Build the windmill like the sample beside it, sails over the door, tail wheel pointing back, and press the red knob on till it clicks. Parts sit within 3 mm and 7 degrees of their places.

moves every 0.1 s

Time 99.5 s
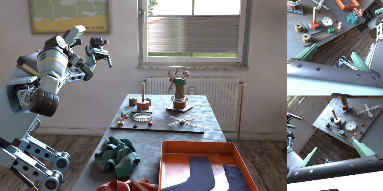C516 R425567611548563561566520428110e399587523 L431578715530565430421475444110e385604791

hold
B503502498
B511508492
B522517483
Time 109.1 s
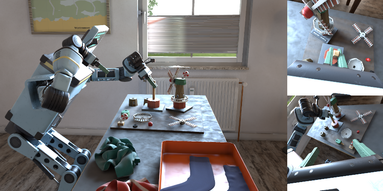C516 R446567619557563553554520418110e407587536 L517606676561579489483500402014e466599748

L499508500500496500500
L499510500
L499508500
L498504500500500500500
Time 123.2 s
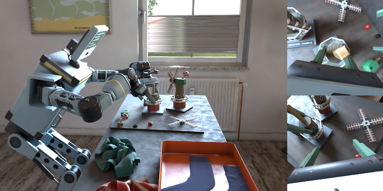C516 R506618641553576537559499419110e439605560 L515624674532584455419499441055e462607762

hold
L500501500
hold
R499500500 L499498501
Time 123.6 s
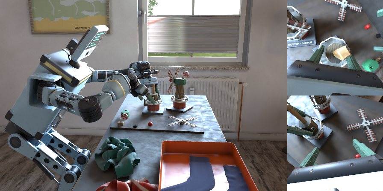C516 R506618641553576537559499419110e439605560 L515624674531584455419498441068e462607762

R495502501500498501500 L497492504
R489504502499494501460 L495485508
R480506503498489501500 L492478511
R473509504498486502500 L490475514e497484512
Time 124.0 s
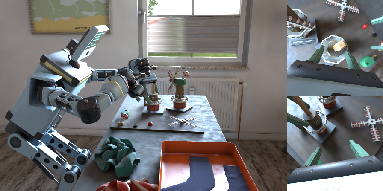C516 R500620642547578542568498427083e437606559 L512617678531584455419498441068e462605764

R470511504498484502500 L490474515499499499500e496487513
R469511505498482502500 L490479517499498499504e494492516
R468511505498482503500e491502490 L490493524498495498500
R467511505498482503500 L489507532497491497500
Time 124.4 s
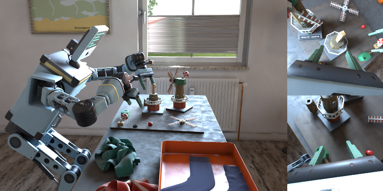C516 R487625644533580550585498447070e433608554 L508611687536582455423499436072e458601772

R467511504497482502500 L488520538497489496500
R468512504497483502500 L488527540497490497500
R471510503498485503500 L490531538498491497500
R475508503498486503500 L492530534498492497500
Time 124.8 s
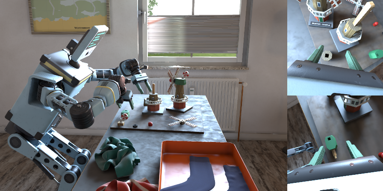C516 R473629646518583553595499469070e431610552 L503623704547578458433500426072e447608790

R482506502499490501500 L494523525499494498500
R489504501499494501500 L496515516499496499500
R495502500500497501500 L498507507
hold
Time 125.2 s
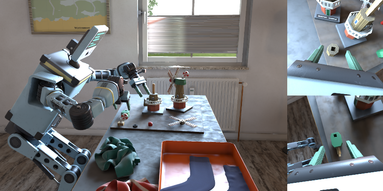C516 R469631646512584553597500477070e430611552 L502628710550576459437500422072e439612797

R500500500500500500500
L500500500
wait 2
L504511500500499500500
L508521499500498500500
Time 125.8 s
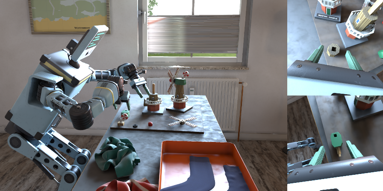C516 R469631646513584553597500477070e430611552 L503631710550576460438500422072e439612797

L509525498
L508524497500499500500
L505520496
L503515497
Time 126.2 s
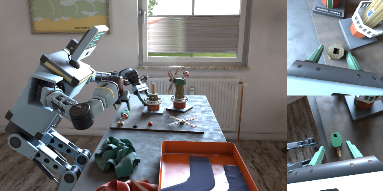C516 R469631646513584553597500477070e430611552 L506641708551576460439500421072e439617795

L502507498
hold
L500500500
L500500501501500500460
L500500501501500500460
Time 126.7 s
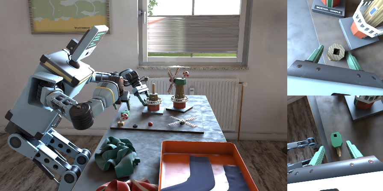C516 R469631646513584553597500477070e430611552 L506642708551577461439500421072e439618795

L500500500500500500460
hold
hold
L500500500500500500461
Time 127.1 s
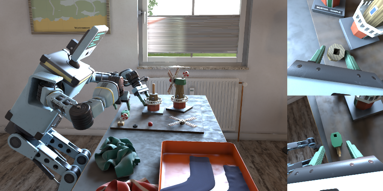C516 R469631646513584553597500477070e430611552 L506642708551577461439500421062e439618795

hold
hold
hold
hold
L500490500e502492500
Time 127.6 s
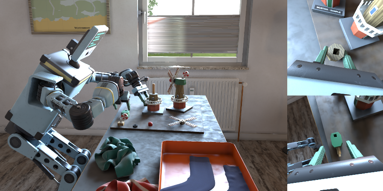C516 R469631646513584553597500477070e430611552 L506642708551577461439500421046e439618795

L500478499500499500500
L499468493500495500500
L498464484500491501500
L497461477501487501500
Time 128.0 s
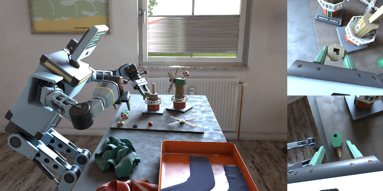C516 R469631646513584553597500477070e430611552 L506628704554577466447500415046e445613791

L496460473501485501500
L495460470500485500500
R500500500 L496460470500486500500e527472459
L495460469500487500500e524469457
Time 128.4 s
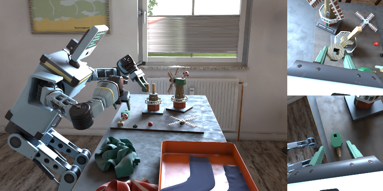C516 R469631646513584553597500477070e430611552 L504610691560577479466500406046e457603775

L495461470500488500500e519468458
L496464471500489499500e512462464
L497466474500490499500e505455471
L498475481500493499500e501462479
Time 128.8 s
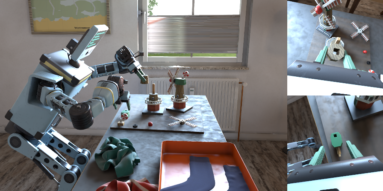C516 R469631646513584553597500477070e430611552 L502597681563577488481500402046e463586758

L499485488499496500500e498474488
L500494495499498500500e498486496
hold
hold
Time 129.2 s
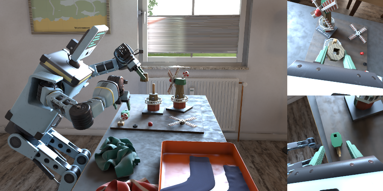C516 R469631646513584553597500477070e430611552 L501593677564576490485500401046e462579755

hold
hold
L500500500
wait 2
R505507507 L507500499
R509515514500499500500 L515501499
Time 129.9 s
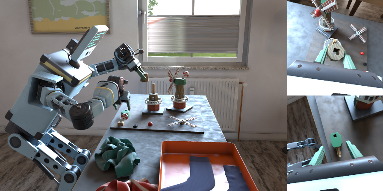C516 R470632647513584553597500477070e431612553 L502593677564576490485500401046e462579755

R507522515 L523502498500499500500
R503525511 L527503498
R502522507 L524504497501499499500
R501516505500500500460 L518505498
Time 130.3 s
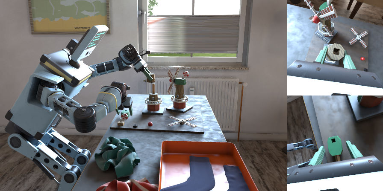C516 R472642652512584553597500478070e433617556 L513594676564577491486500401046e463580752

R501508503500500500460 L510506499
R500503501500500500466 L505506499
L502505499
L501507499
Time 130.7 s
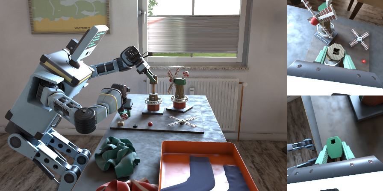C516 R472644653512584553598500478043e433618557 L516597676564576492486501401046e464582751

L501514499
L501522500
R500500500 L500529500
L500531500
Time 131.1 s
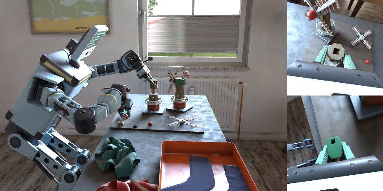C516 R472644653512584553598500478043e433618557 L516605676564576491486501401046e464586753

L500525500
L500517500
L500508500
hold
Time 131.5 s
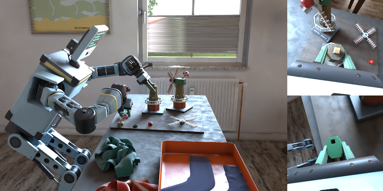C516 R472644653512584553597500478043e433618557 L516612676564576491486501401046e464591754

hold
L500502500500500500514
hold
hold
